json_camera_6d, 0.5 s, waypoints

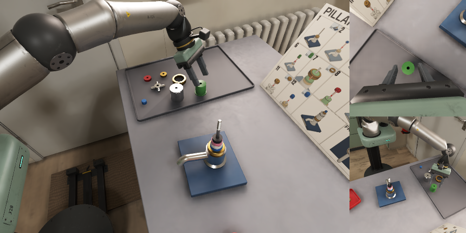R 92 -139 702, 45 73 51, -53 68 -51, 55. Base. Camera 530, -9 -64 -76
{"arm": {"position": [0.092, -0.139, 0.702], "rotation": [0.720, 0.044, -0.693, -0.531, 0.678, -0.508], "gripper": 0.055}, "base": [0.000, 0.000, 0.000]}

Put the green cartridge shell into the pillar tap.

{"arm": {"position": [0.096, -0.116, 0.729], "rotation": [0.720, 0.044, -0.693, -0.530, 0.678, -0.508], "gripper": 0.055}, "base": [0.000, 0.000, 0.000]}
